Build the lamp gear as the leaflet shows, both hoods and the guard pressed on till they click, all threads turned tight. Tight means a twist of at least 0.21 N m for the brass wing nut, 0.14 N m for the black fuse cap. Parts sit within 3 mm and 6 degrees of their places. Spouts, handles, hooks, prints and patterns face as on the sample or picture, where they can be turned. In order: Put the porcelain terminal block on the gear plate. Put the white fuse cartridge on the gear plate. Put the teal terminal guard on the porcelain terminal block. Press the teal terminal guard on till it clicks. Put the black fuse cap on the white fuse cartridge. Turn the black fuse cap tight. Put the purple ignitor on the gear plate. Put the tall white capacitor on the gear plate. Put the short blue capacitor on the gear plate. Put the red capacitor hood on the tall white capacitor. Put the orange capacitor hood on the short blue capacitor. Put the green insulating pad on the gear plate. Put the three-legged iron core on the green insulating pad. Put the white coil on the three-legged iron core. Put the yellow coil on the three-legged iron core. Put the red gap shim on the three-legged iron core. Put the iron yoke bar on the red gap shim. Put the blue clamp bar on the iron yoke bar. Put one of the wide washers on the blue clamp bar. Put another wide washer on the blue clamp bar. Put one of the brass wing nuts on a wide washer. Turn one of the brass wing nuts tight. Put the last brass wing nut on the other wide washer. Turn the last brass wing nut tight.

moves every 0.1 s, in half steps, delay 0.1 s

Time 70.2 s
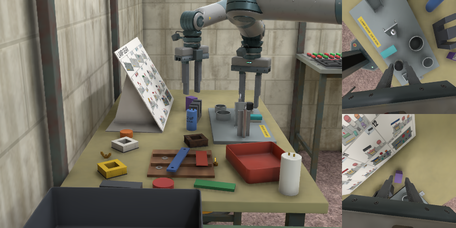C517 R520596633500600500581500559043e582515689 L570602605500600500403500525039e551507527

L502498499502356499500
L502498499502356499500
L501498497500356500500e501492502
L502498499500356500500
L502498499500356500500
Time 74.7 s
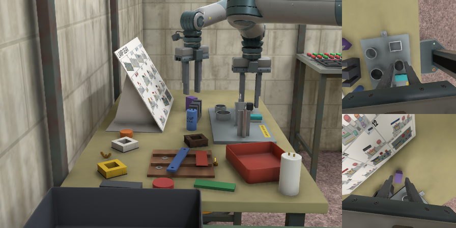C517 R520596633500600500581500559043e582515689 L570602605500600500600500507039e551510526

L502498496500356500500
L502498496500356500500e501494502
L502498499500356500500
L502498499501356502500
L502498499501354502500
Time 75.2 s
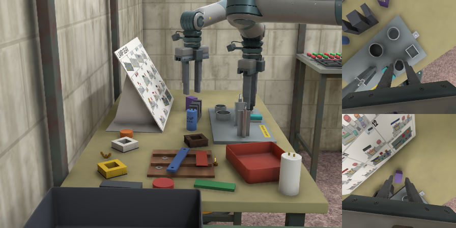C517 R520596633500600500581500559043e582515690 L570602605500600500536500593039e551508526

L502498496500354500500
L502498496502356499500
L501498497502356499500
L502498499500356500500
L502498499500354500500e501494502
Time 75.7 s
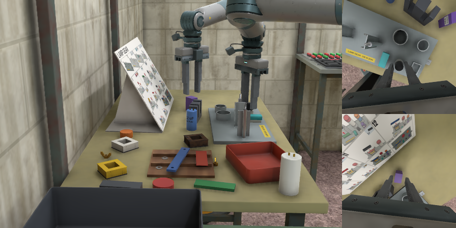C517 R520596633500600500581500559043e582515690 L570602605500600500445500584039e551508526

L503498498500354500500
L503498498501356502500
L503498498500356500500
L502498499500356500500
L501498497500354500500
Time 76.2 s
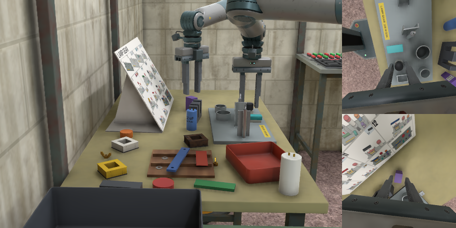C517 R520596633500600500581500559043e582515690 L570602605500600500400500494039e551507527

L502498499501356502500
L502498499501356502500
L502498499500356500500e501492502
L501498497500360500500
L501498497500396500500
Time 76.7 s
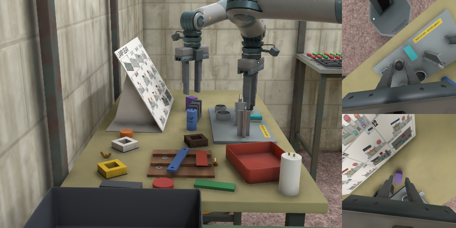C517 R520596633500600500581500559043e582515690 L570602605500600500465500406039e551506527

hold
hold
L503498498500494500500
hold
hold
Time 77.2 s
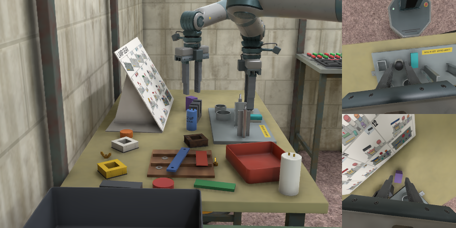C517 R520596633500600500581500559043e582515690 L570602605500600500500500400039e551505527

hold
L501498497500548500483
L501498497500594500500
L501498497500630500500
L501498497501640502500
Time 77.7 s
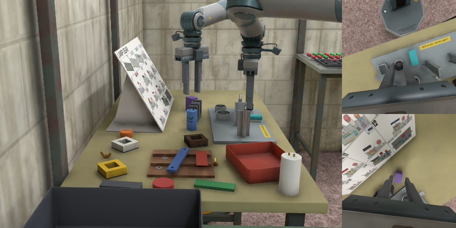C517 R520596633500600500581500559043e582515690 L570602605500600500460500408029e551506527

L501498497500644500493
L501498497500644500500
L501498497500644500500
L501498497500644500500e500502500
L501498497500646500500
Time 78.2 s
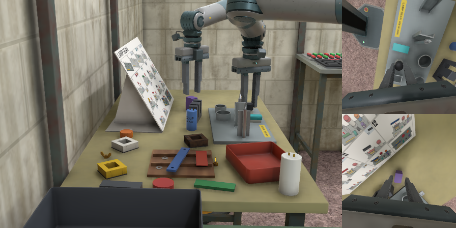C517 R520596633500600500581500559043e582515690 L570602605500600500402500478029e551508527

L501498497500646500500
L501498497500646500500
L501498497500644500500
L501498497500644500500
L501498497500644500500
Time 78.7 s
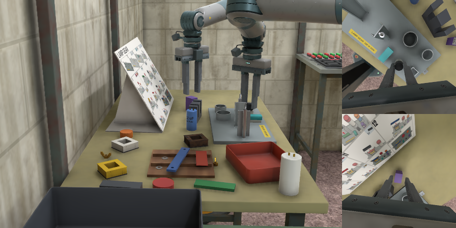C517 R520596633500600500581500559043e582515689 L570603605500600500433500574029e551508526

L501498497500646500500
L501498497498646501500
L501498497498646501500
L501498497498644501500
L501496497498644501500e501496502
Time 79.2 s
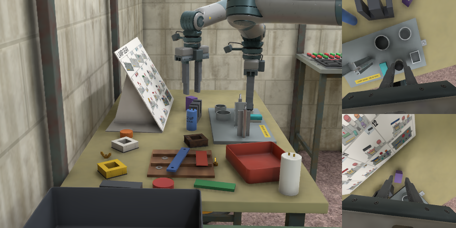C517 R520596633500600500581500559043e582515689 L570603605500600500541499591029e550510526

L501496497498644501500
L501496497499646503500
L501496497501646502500
L501496497501640502500
L501496497501602502500
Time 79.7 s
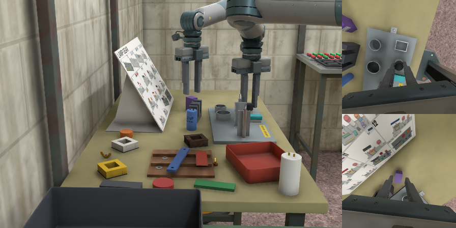C517 R520596633500600500581500559043e582515690 L570603605501600500598499520029e550510526

L501496497501558502500
hold
hold
hold
hold
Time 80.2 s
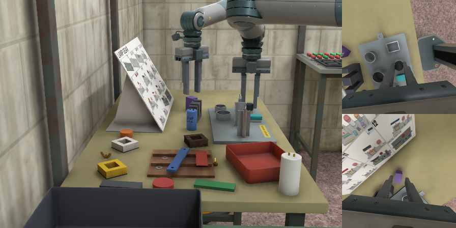C517 R520596633500600500581500559043e582515690 L570603605501600500599500485029e550510526

L501496497501452502510
L501496497501406502500
L501496497500370500500e501494502
L503498498500358500500
L503498501500356500500
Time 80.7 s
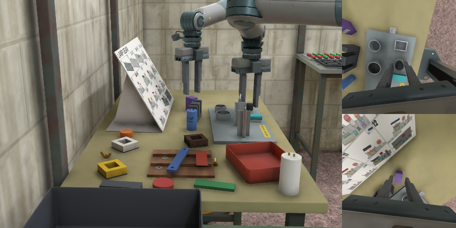C517 R520596633500600500581500559043e582516690 L570602604500600500589500545039e550509526

L503498501500356500500
L503498498500356500500
L502500496500354500500
L502500496500354500500
L502498499500354500500
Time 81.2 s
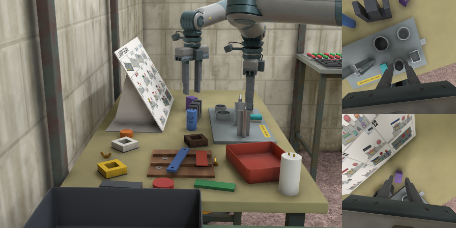C517 R520596633500600500581500559043e582516690 L570602605500600500516500599039e551509526

L502498499502356499500
L502498499502356499500
L502498496500356500500e500494500
L502498496500356500500
L503498498500356500500
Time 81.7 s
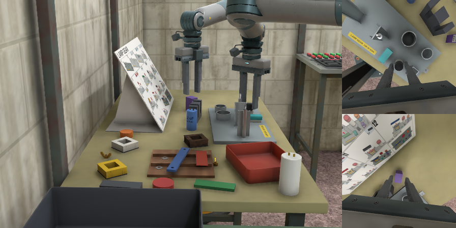C517 R520596633500600500581500559043e582516690 L570603605500600500422500563039e551509526

L502498499501354502500
L502498499501354502500
L502498499500356500500
L503498498500356500500
L502498499500356500500e501494502
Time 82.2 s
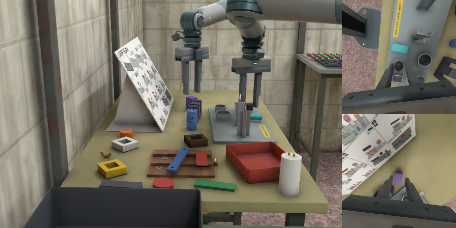C517 R520596633500600500581500559043e582515690 L570603605500600500411500454039e551508527

L501498497500354500500
L501498497501354502500
L502498496500360500500
L502498496500398500500
L502498499500442500500
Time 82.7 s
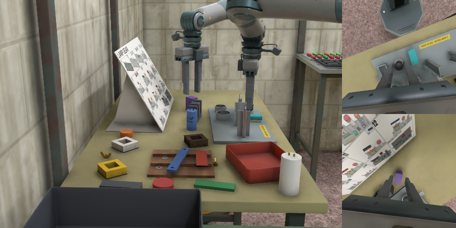C517 R520596633500600500581500559043e582515690 L570603605500600500484500401039e551506527

L502498499
hold
hold
hold
L501498497500548500483
L501498497500594500500
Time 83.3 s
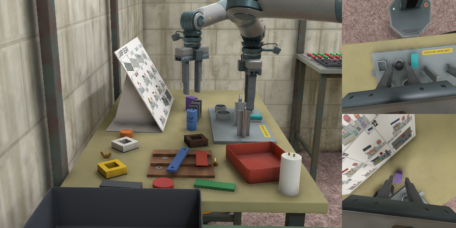C517 R520596633500600500581500559043e582515690 L570603605500600500500500400039e551506527

L501498497500630500500
L501498497500642500500e500504500
L501498497500644500500
L501498497500646500493
L501498497500646500500
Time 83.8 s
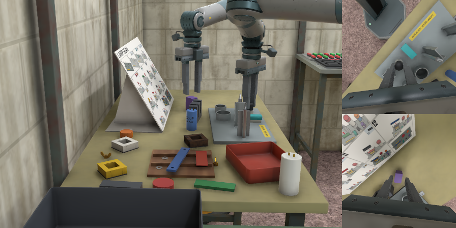C517 R520596633500600500581500559043e582515690 L570603605500600500426500433029e551507527

L501498497500646500500
L501498497500646500500
L501498497500646500500
L501498497500644500500
L501498497500644500500e500500500
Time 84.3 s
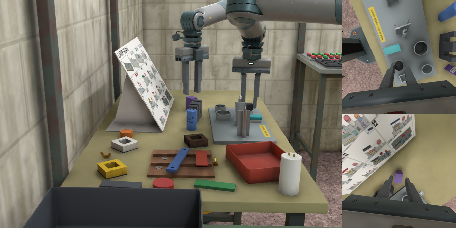C517 R520596633500600500581500559043e582515690 L570603605500600500405500532029e551508526

L501498497500646500500
L501498497500646500500
L501498497500646500500
L501498497500646500500
L501498497500646500500
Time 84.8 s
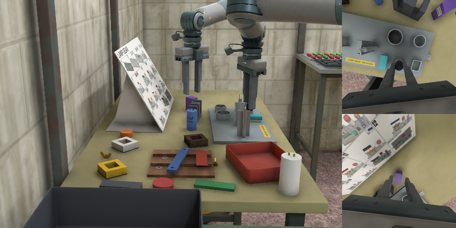C517 R520596633500600500581500559043e582515689 L570603605500600500480500598029e551509526

L501498497500642500500
L501498497501626502500
L501498497501608502500
L501498497501594502500
L501498497500584500500
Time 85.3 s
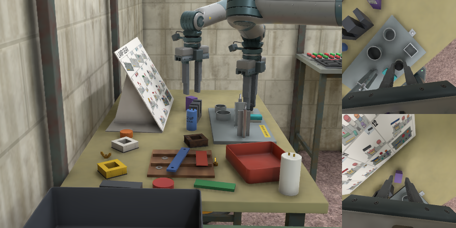C517 R520596633500600500581500559043e582515689 L570603605500600500574500567029e550510526

L501498497500560500500
L501498497498534501500
hold
hold
hold
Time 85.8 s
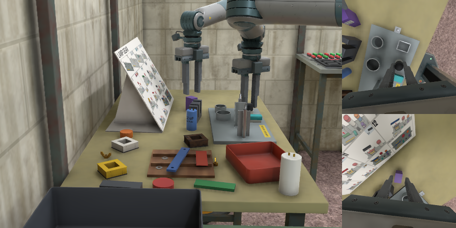C517 R520596633500600500581500559043e582515689 L570603605500600500592500540029e550510526

L501496497501526502500
L501496497501552502500e501492502
L501496497500572500500
L501496497500574500500
L501496497500556500500
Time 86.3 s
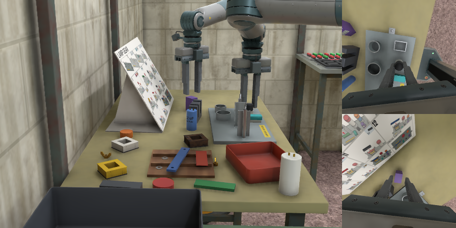C517 R520596633500600500581500559043e582515689 L570603605500600500599500514029e550510526

hold
hold
hold
L501496497499504503500
L501496497499504503504
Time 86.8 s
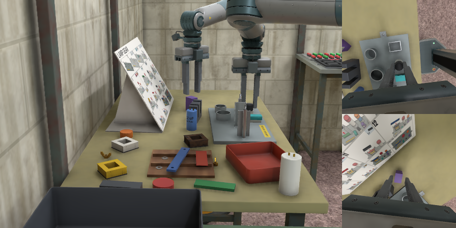C517 R520596633500600500581500559043e582515689 L570603605501600500600499496029e550510526

hold
R502506496501502502500 L501496497501502502511
R501518495501504502500
R503534493 L503490498
R502544496 L503474498
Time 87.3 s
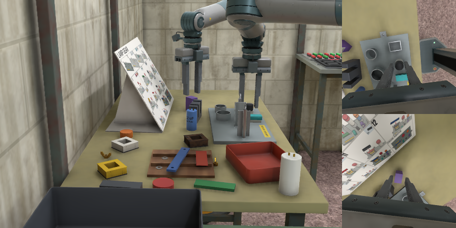C517 R520598632500600500581500558043e582517689 L570602605500600500600500494040e550509526

R503544498 L505454492500498500500
R503534498 L505436481500494500500
R502520496 L509424457500484500500
L514422426500474500500
R501502497500500500480 L516428402500464500520
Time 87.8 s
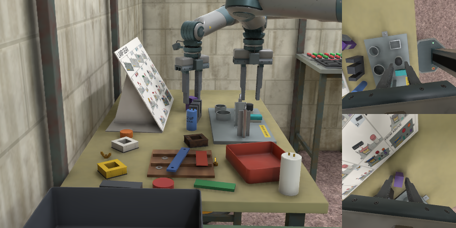C517 R520606632500600500582500558043e581520689 L570593602500600500600500498040e550503522

L514438384499458498500
R502496499 L511448374499454498500e492452386
L505460369499454498500e496458377
R502490499 L500470365499454498500
R503476498 L495480363499454498500
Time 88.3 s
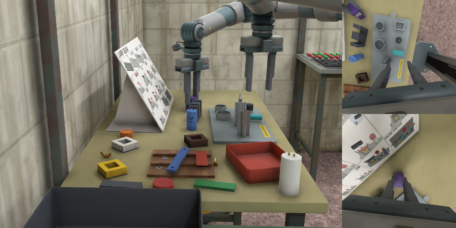C517 R520606632500600500582500558028e581520689 L572580577499600501595500530060e548490495

R510462497500492500500 L493488360499454498500
R522450494500482500500 L491494361499454498500e520492359
R542446489500472500500 L491496361497454499500
R565446484500462500500e523472523 L492496362497456499500
R586452481500456500500e528472527 L494498361497456499500
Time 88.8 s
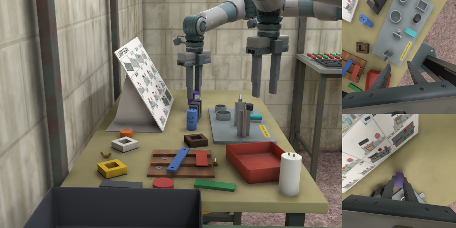C517 R523599632500600500577500564028e583517691 L571578551500600501582500557060e551488471

R599464478500452500500 L494498361500458500500
R605472477500450500500 L495498360500458500500
R608478474501450497500 L496498362500458500500e578510355
R610480473501450497500 L496498362497458499500e586510360
R610484473501450497500 L496500362497458499500e596514365
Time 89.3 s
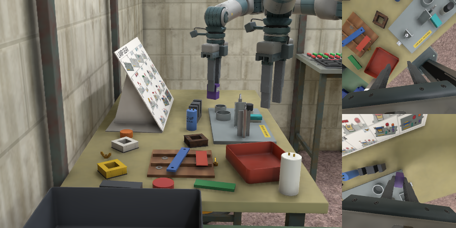C517 R544591627499600500548501588028e592512698 L569578519500600501558499581060e568490433

R608492474499450498500 L496500362497458499500e605520369
R607502476499452498500 L499500363498458501500e613528378
R593514479499456498500 L499500363500458500500e623530386
R572530484502462499500 L499500363498458501500
R546536491502472499500 L498504368498460501500
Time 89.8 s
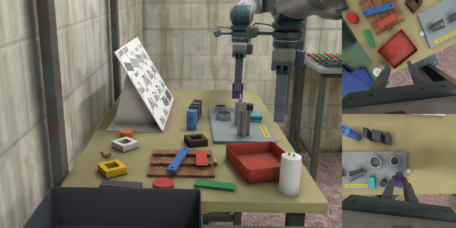C517 R566592622499600500515500599028e596513701 L568578490500600501530499595060e593495407

R523534496500482500500 L500510379497462499500
R511524498 L499518401497468499500
L499530428497478499500
R503504501500500500500 L501536455498486501500
L501534478
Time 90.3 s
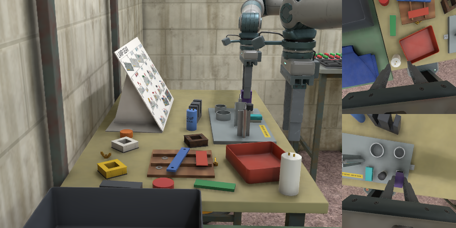C517 R570597621500600500504500600028e596516701 L568581469500600501509499600060e610502396

L502522492
hold
L503502501500500500500
hold
hold
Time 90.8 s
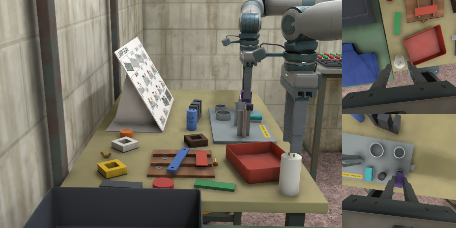C517 R570598621500600500504500600028e596516701 L568586466500600500505500600060e612505395

hold
hold
R501498502 L499498503
R499498503 L500498504
hold
R501498502
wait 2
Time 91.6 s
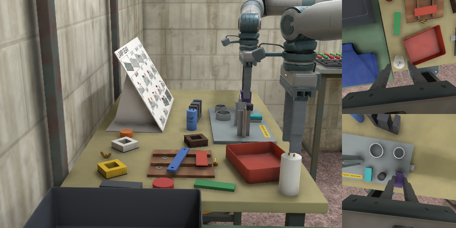C517 R570598621500600500504500600028e596516701 L567586467500600500506500600060e611505395

R501500502
R502502503
R500504504
R502506503
R501508502
R503510501
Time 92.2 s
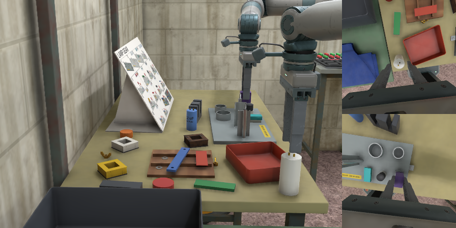C517 R569599622500600500504500600028e596517701 L567586467500600500506500600060e611505395

R502512499
R503512501
R503514501
R503512501
R503512501
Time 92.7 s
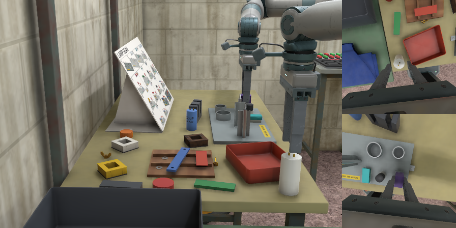C517 R569602622500600500504500600028e596519701 L567586467500600500506500600060e611505395

R503510501
hold
hold
R500500500500500500510 L501502502
L503510501e493496504
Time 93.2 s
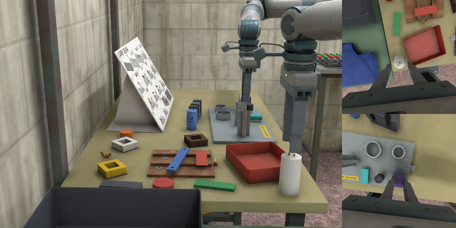C517 R570603622500600500504500600028e596520701 L567586467500600500506500600060e611505395

R500496500 L505524501
R503482501 L504538500
R503466501e501478502 L504552500
R503454501500502500500e500470504 L503552501
R501450502500506500500 L503546501
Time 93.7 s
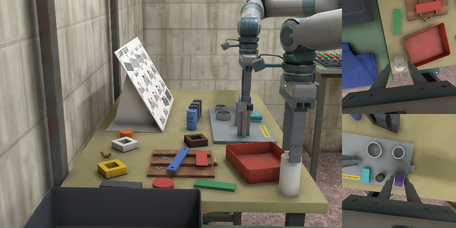C517 R569600622500600500505500600038e596518701 L568593467500600500505500600060e610506396

R501454506500518500500 L503534501
R503454512500534500500 L501518502
R504454523500554500500
R505452532499570498500 L503504501500500500481
R505448539500580500500e542476526 L503500501
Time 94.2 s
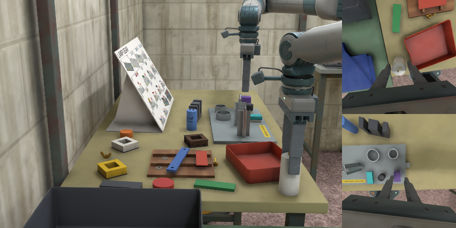C517 R570590624500600500526500596038e598513703 L568599467500600500506500600060e609509396

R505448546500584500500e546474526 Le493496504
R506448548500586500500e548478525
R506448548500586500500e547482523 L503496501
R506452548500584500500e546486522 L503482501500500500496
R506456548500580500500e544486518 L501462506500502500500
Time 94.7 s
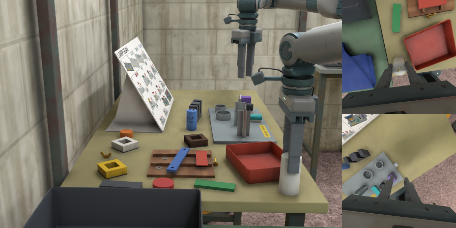C517 R570580634500600500577500563038e608508709 L568599467500600500506500600044e609508396

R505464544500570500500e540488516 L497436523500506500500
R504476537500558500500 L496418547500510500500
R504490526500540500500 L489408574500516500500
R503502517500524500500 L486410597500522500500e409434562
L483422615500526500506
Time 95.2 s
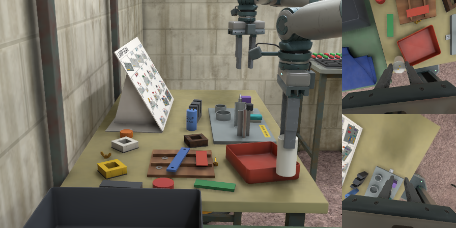C517 R571574641500600500597500524038e617506713 L566585475500600500512500599044e604503399

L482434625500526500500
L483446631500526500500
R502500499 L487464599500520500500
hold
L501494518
